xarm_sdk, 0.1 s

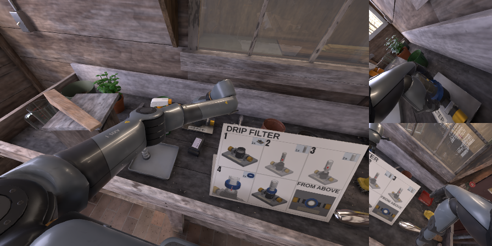R 360 -487 362, 0 0 -100, 100 0 0, 96, tips 17 -13 122, 29 106 123, 6 107 125, -18 107 121. L 700 101 90, 1 -1 -100, -27 -96 0, 51, tips 15 -13 124, 27 -81 125, 6 -80 125, -15 -75 121. Base. Head 16 47. Camera 126 22 630, 66 19 -73, 28 -96 0
right.set_servo_cartesian([360.4, -486.7, 361.9, 180.0, 0.0, 90.0])
right.set_gripper_position(850)
right.move_thumb(16.8, -12.6, 122.0)
right.move_index(29.1, 106.0, 123.5)
right.move_middle(5.6, 106.9, 124.6)
right.move_ring(-18.0, 106.8, 121.1)
left.set_servo_cartesian([700.4, 101.3, 89.7, 179.8, -0.6, -15.9])
left.set_gripper_position(453)
left.move_thumb(15.5, -13.2, 123.5)
left.move_index(26.7, -81.2, 124.7)
left.move_middle(5.6, -80.5, 124.7)
left.move_ring(-15.1, -74.6, 121.2)
base.move(0.0, 0.0, 0.0)
head.move(16.0, 47.0)

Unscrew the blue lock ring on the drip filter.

right.set_servo_cartesian([361.0, -486.7, 361.7, 180.0, 0.0, 90.0])
left.set_servo_cartesian([699.7, 100.7, 88.5, 179.5, -0.1, -18.1])
left.set_gripper_position(483)
left.move_thumb(15.5, -11.3, 123.5)
left.move_index(26.7, -83.6, 124.7)
left.move_middle(5.6, -82.9, 124.7)
left.move_ring(-15.1, -77.7, 121.2)
base.move(0.1, 0.0, 0.0)
